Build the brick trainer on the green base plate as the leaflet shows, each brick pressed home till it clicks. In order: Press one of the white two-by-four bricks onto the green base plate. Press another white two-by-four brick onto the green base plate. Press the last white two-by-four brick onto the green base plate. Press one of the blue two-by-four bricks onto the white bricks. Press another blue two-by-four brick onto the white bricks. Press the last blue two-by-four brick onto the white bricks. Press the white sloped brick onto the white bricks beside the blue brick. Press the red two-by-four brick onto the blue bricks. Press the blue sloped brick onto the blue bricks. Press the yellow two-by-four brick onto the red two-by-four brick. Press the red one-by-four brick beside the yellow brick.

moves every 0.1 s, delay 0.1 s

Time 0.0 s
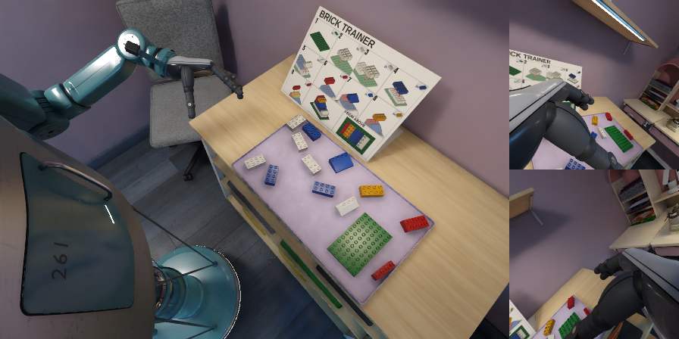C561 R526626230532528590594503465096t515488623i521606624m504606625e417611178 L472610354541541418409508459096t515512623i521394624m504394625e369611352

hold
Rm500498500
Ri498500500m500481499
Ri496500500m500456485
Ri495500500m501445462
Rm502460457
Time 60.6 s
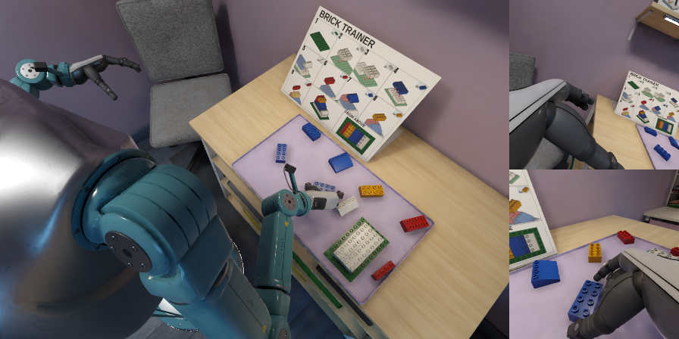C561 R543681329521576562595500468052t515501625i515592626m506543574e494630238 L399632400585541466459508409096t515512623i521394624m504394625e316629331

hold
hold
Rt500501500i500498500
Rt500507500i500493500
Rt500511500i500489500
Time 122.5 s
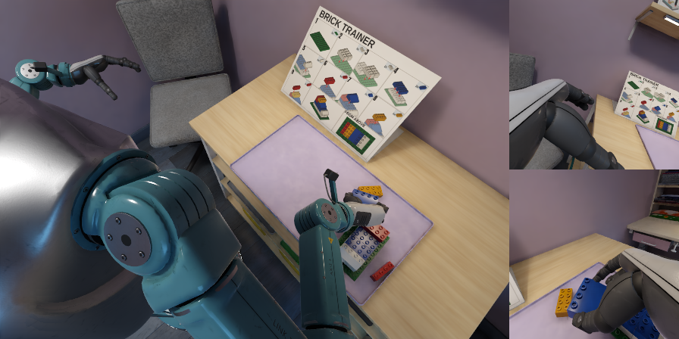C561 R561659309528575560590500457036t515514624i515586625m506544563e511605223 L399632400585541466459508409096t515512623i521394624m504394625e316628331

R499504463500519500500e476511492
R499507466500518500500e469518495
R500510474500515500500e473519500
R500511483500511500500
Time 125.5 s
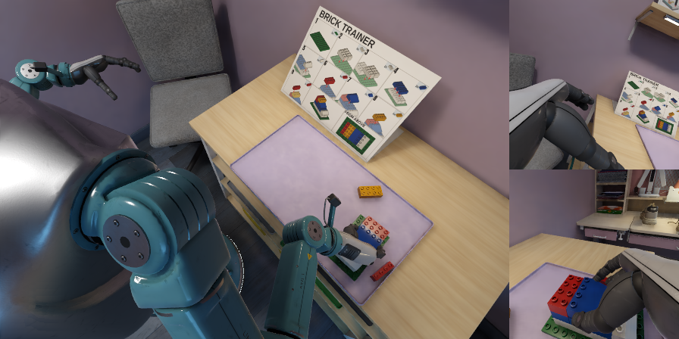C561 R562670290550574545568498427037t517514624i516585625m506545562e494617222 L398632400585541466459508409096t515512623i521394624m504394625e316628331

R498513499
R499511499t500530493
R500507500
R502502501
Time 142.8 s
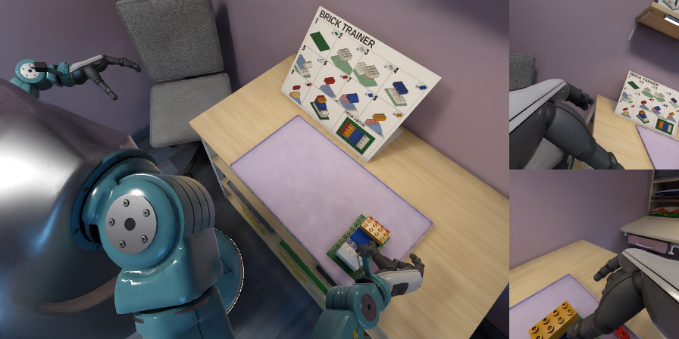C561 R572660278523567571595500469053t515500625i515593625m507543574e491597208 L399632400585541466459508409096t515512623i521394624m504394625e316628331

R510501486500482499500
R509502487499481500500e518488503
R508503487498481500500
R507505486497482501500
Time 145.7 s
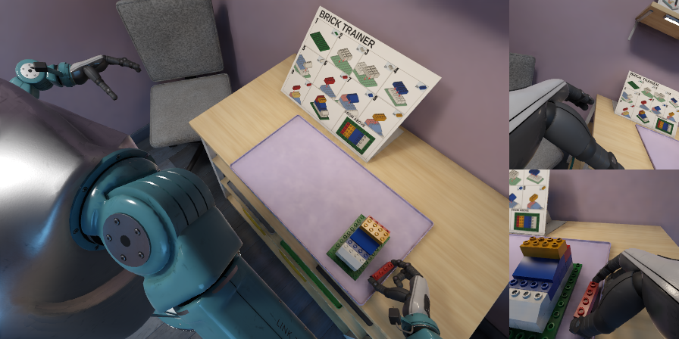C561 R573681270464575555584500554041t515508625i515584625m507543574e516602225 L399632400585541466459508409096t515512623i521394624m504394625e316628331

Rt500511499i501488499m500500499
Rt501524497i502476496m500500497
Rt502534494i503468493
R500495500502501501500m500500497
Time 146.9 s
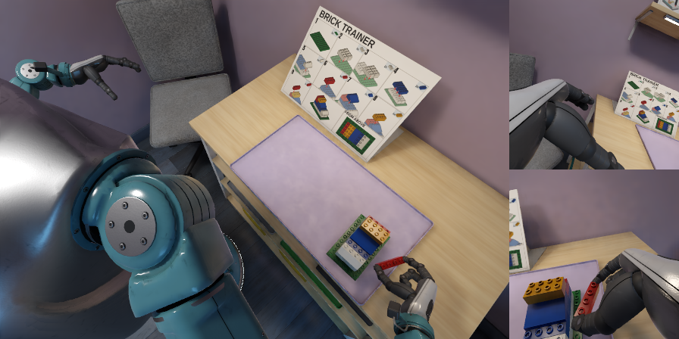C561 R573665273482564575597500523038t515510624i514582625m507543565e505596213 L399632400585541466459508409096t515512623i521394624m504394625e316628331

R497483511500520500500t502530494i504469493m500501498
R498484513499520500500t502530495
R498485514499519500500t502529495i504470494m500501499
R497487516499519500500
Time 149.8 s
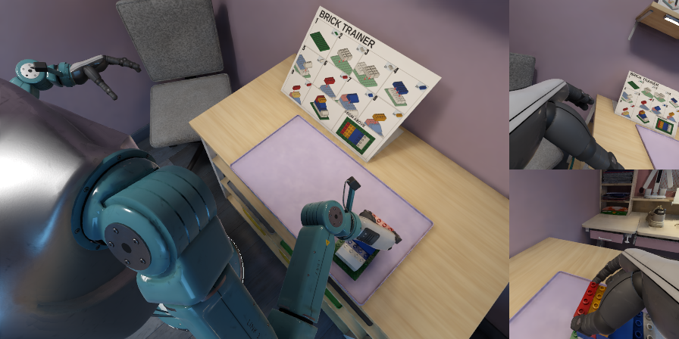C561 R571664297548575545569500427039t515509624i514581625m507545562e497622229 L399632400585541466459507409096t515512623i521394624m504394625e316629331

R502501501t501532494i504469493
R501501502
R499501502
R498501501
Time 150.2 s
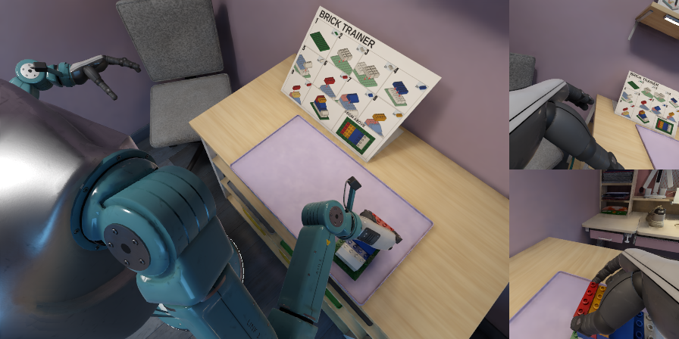C561 R571664297548575545568500427039t515509624i515581625m507545562e498623229 L399632400585541466459508409096t515512623i521394624m504394625e316629331

R498501501
R499502500
R500504499e502497498
R500506499
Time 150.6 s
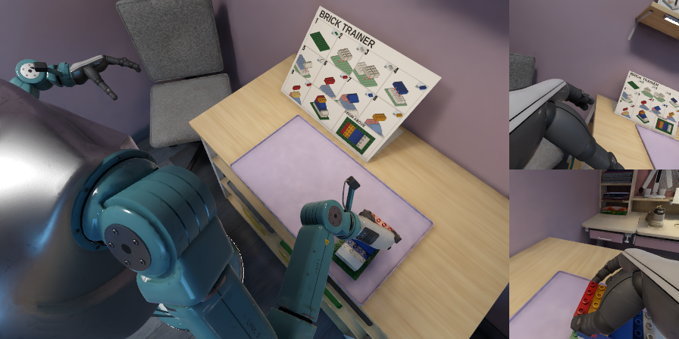C561 R571664297548575545568500427038t515510624i516582626m507545562e497623230 L399632400585541466459508409096t515512623i521394624m504394625e316629331

R499508499
R499510499
R499510499
R498509498499500501500
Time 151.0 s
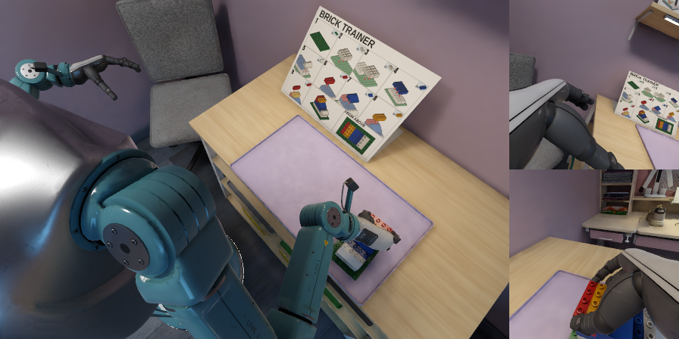C561 R571665297549575545569500427039t517510624i517581626m507545562e497622229 L398632400585541466459508409096t515512623i521394624m504394625e316628331

R498509498t499533494i502467492
R499509499
R500510500
R499510499
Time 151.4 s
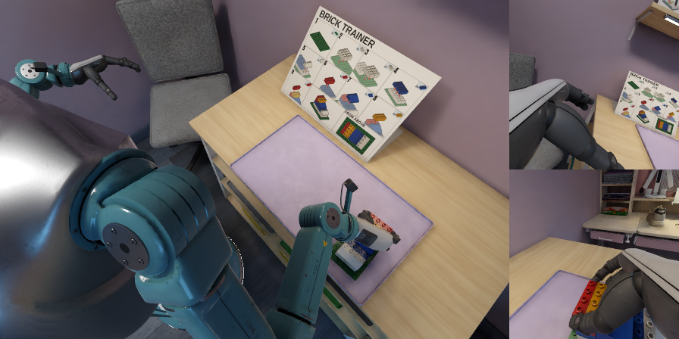C561 R570665297549574545569499427038t518510625i517581626m507545562e497622229 L398632400585541466459508409096t515512623i521394624m504394625e316628331

R497510498t500533494
R498510499
R500509500
R501505501t499534493i501466491
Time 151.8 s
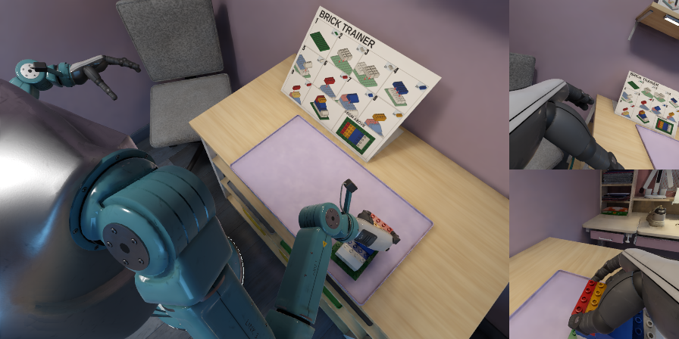C561 R570665297549575545569499428038t519510625i518581626m507545562e497623229 L398632400585541466459508409096t515512623i521394624m504394625e316628331

R502502501
R502502501
hold
hold
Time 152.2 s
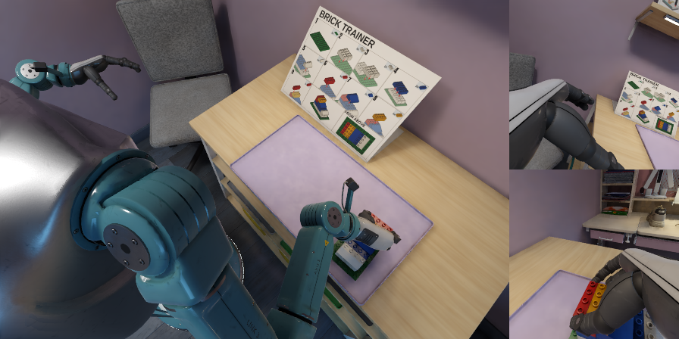C561 R571665297548575545569500427039t517509624i516581625m507545562e497622229 L398632400585541466459508409096t515512623i521394624m504394625e316628331

R501502500t501517499i501483498
Rt501500500i501500500
Rt500499500i500501500
Rt500499500i500501500
Rt500499500i500501500
R501499500t500498500i500502500
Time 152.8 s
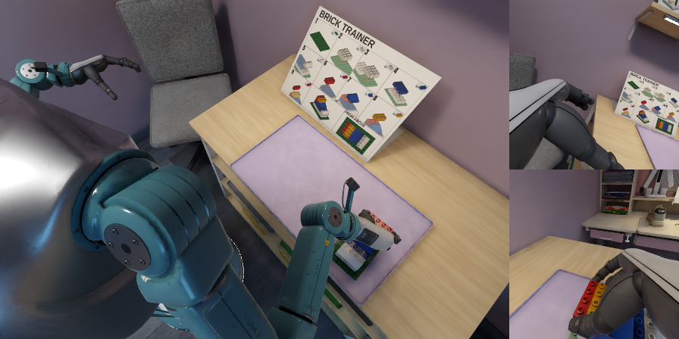C561 R571665297548576545569500427043t517507624i516583625m507545562e497623230 L399632400585541466459508409096t515512623i521394624m504394625e316628331

R500492500t499493500i499509500m500499504
R501484500t498489500i499512500m500499506e505494496
R502475496t498492500m500501507e507490493
R504469491t499497500m500500506e506487489
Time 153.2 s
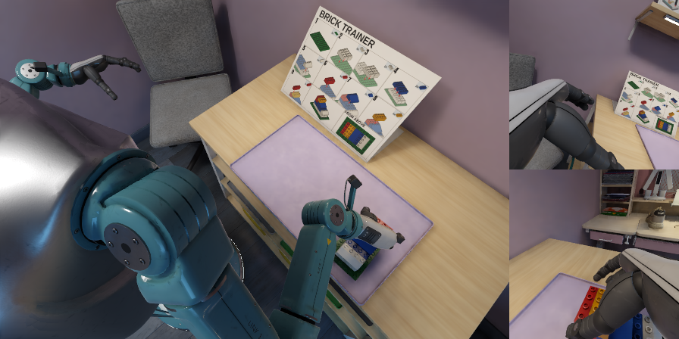C561 R571661297548576545569500427056t516498625i515594626m507544567e498622229 L399632400585541466459508409096t515512623i521394624m504394625e316628331

R509470479m500500505e501482482
R514475467t500501500m500499504e495478476
R517480460e490477475
R517485460e488479477
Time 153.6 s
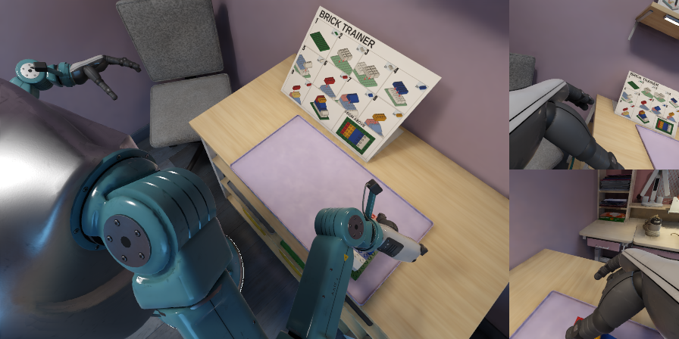C561 R577648284548576545569500427058t515497625i515596625m507543574e498612219 L399632400585541466459508409096t515512623i521394624m504394625e316628331

R515489466
R511492475
R506496486
hold
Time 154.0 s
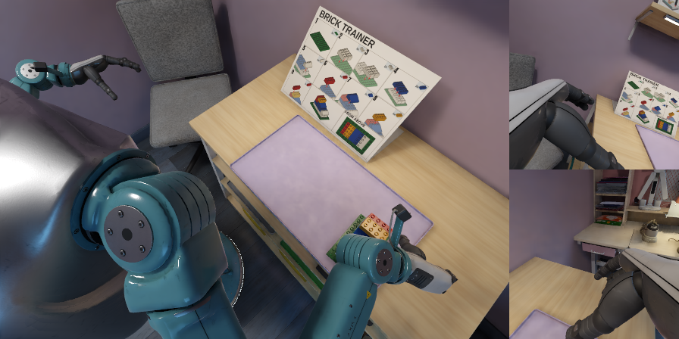C561 R581644273548576545569500427057t515497625i515596625m507543574e494607214 L399632400585541466459508409096t515512623i521394624m504394625e316628331

hold
hold
hold
hold
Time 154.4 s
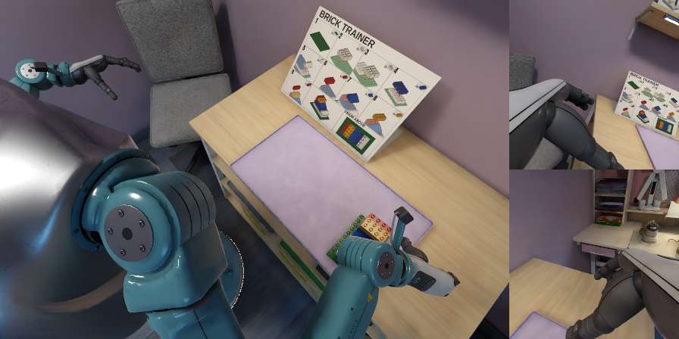C561 R581644273548576545569500427057t515497625i515596625m507543574e494607214 L399632400585541466459508409096t515512623i521394624m504394625e316628331

hold
hold
hold
hold
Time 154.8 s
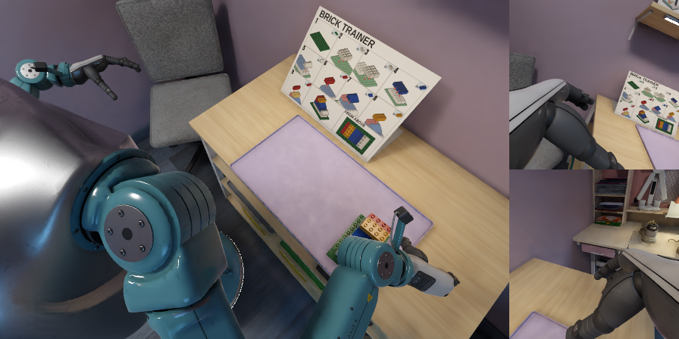C561 R581645273548576545569500427057t515497625i515596625m507543574e494607214 L399632400585541466459508409096t515512623i521394624m504394625e316628331

done
